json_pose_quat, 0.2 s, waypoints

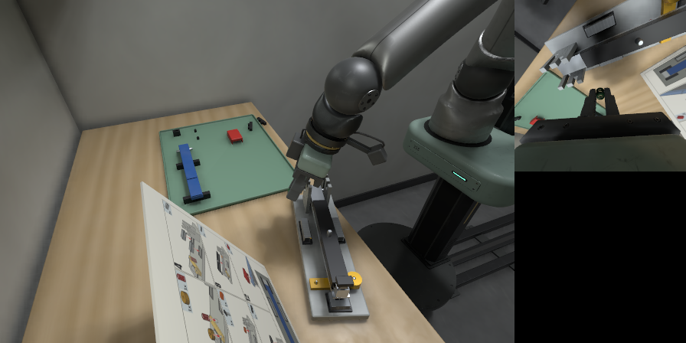R 600 96 105, 25 -18 -95, 60 80 0, 15. Camera 801 447 469, -26 -74 -62, -94 35 -2
{"arm": {"position": [0.600, 0.096, 0.105], "rotation": [0.151, 0.310, 0.938, -0.048], "gripper": 0.015}}

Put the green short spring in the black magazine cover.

{"arm": {"position": [0.586, 0.149, 0.110], "rotation": [0.152, 0.303, 0.940, -0.048], "gripper": 0.011}}
